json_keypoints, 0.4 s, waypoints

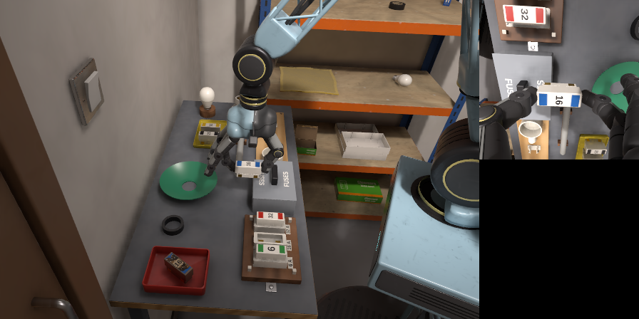R 509 50 127, 1 -1 -100, 92 40 1, 59, tips 0 -42 175, 30 97 176, 0 40 177, -30 97 176. Camera 244 669 676, 33 -71 -62, -89 -45 3
{"arm": {"points": [507.1, 51.5, 246.5, 472.5, 34.4, 126.2, 544.7, 65.8, 126.8], "thumb": [0.0, -41.8, 175.2], "index": [30.3, 97.3, 175.7], "middle": [0.0, 40.1, 177.4], "ring": [-30.3, 97.4, 175.6]}}

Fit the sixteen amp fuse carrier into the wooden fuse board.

{"arm": {"points": [398.7, 164.6, 235.4, 370.2, 151.1, 115.2, 428.9, 176.6, 115.5], "thumb": [0.0, -7.2, 164.3], "index": [30.3, 97.6, 175.5], "middle": [0.0, -11.7, 156.4], "ring": [-30.3, 97.8, 175.4]}}
